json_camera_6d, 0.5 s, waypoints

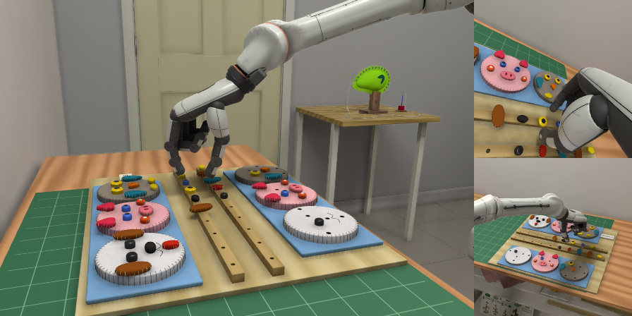R -88 20 845, -7 96 27, -99 -9 6, 23, tips 21 35 177, 22 98 178, 9 62 105, -14 57 94, -30 56 85. Base. Camera 321, 1 -96 -26
{"arm": {"position": [-0.088, 0.020, 0.845], "rotation": [-0.084, 0.265, -0.960, -0.994, -0.090, 0.062], "gripper": 0.023, "thumb": [0.021, 0.035, 0.177], "index": [0.022, 0.098, 0.178], "middle": [0.009, 0.062, 0.105], "ring": [-0.014, 0.057, 0.094], "little": [-0.030, 0.056, 0.085]}, "base": [0.000, 0.000, 0.000]}

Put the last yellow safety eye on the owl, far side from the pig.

{"arm": {"position": [-0.098, 0.027, 0.850], "rotation": [-0.047, 0.258, -0.965, -0.995, -0.092, 0.024], "gripper": 0.023, "thumb": [0.022, 0.036, 0.177], "index": [0.021, 0.098, 0.178], "middle": [0.009, 0.062, 0.105], "ring": [-0.014, 0.057, 0.093], "little": [-0.030, 0.056, 0.084]}, "base": [0.000, 0.000, 0.000]}
